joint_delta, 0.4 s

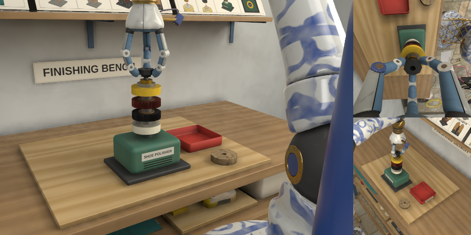R joints 24 29 43 72 -20 87 -134, 552 34 265, 0 -1 -100, -87 48 0, 35, tips 0 -25 148, 24 13 148, -22 14 148. Torso joints 461. Base. Camera -166 352 393, 83 -47 -30, -49 -87 2

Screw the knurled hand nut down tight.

R450482412501546490889483t500513492i479490488m518487489 B500500500
